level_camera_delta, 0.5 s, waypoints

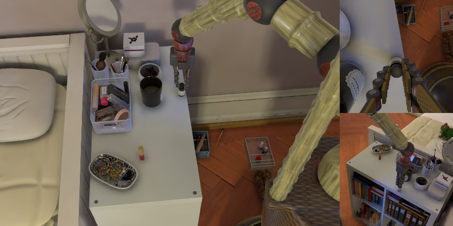R 42 1119 981, 0 100 1, 100 0 -5, 20. Camera 1192, 0 80 60, 100 1 0

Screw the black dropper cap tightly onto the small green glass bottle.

R504510497499622500488
